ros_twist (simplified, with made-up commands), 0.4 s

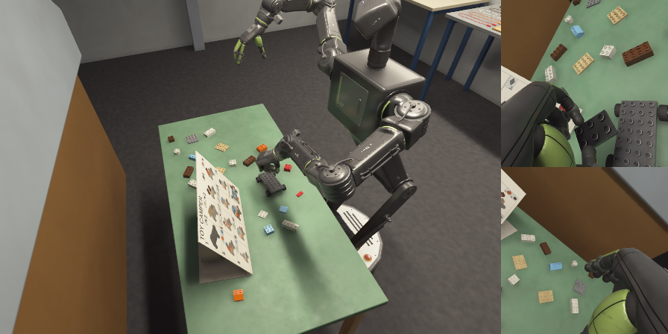R 330 -400 1219, 0 0 -100, 100 0 0, 96, tips 15 -12 123, 21 106 124, 4 106 125, -13 107 122, -28 104 102. L 395 -76 870, -1 0 -100, -67 74 0, 16, tips 17 -25 107, 17 -67 108, 7 -45 63, -10 -43 56, -22 -42 51. Base. Camera 745 761 1773, -22 -68 -69, -93 35 -5

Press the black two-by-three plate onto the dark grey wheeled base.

right_twist: {linear: {x: -0.001, y: 0.000, z: 0.000}, angular: {x: 0.00, y: 0.00, z: 0.00}}
right_gripper: {position: 0.096}
right_thumb: {thumb_x: 0.000, thumb_y: 0.000, thumb_z: 0.000}
right_index: {index_x: 0.000, index_y: 0.000, index_z: 0.000}
right_middle: {middle_x: 0.000, middle_y: 0.000, middle_z: 0.000}
right_ring: {ring_x: 0.000, ring_y: 0.000, ring_z: 0.000}
right_little: {little_x: 0.000, little_y: 0.000, little_z: 0.000}
left_twist: {linear: {x: -0.001, y: 0.000, z: 0.000}, angular: {x: 0.00, y: 0.00, z: 0.00}}
left_gripper: {position: 0.001}
left_thumb: {thumb_x: 0.000, thumb_y: 0.000, thumb_z: 0.000}
left_index: {index_x: 0.000, index_y: 0.000, index_z: 0.000}
left_middle: {middle_x: 0.000, middle_y: 0.000, middle_z: 0.000}
left_ring: {ring_x: 0.000, ring_y: 0.000, ring_z: 0.000}
left_little: {little_x: 0.000, little_y: 0.000, little_z: 0.000}
cmd_vel: {linear: {x: -0.024, y: -0.195}, angular: {z: -0.125}}
